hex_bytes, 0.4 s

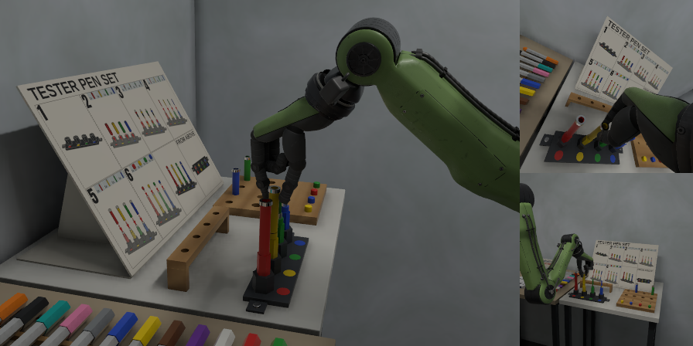R 29 225 607, -1 100 1, -83 -2 55, 5, tips 16 33 125, 16 61 126, 7 44 72, -10 41 64. Camera 1208, 1 31 95, 100 -3 0

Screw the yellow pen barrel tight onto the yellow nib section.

8007FE808800800800FB775A8418018A57B5800800800800800800800
